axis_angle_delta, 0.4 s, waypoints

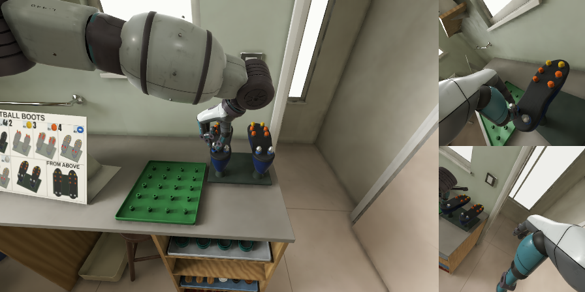R 469 -433 469, 0 0 -100, 100 0 0, 119, tips 21 -14 152, 30 130 154, 6 130 155. L 707 47 183, 2 2 -100, -46 -89 -2, 2, tips 22 -43 153, 24 -74 154, 9 -55 79. Base. Head 3 36. Camera 243 5 514, 81 4 -59, 5 -100 0

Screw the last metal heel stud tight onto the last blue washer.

right position: 0.0 0.0 0.0; thumb: 0.0 0.0 0.0; index: 0.0 0.0 0.0
left position: -0.1 0.0 -0.8; gripper: 0.1; thumb: 0.3 -1.7 -0.5; index: 0.3 1.7 -0.6; middle: 0.0 0.0 0.0
base: 0.0 0.0 0.0
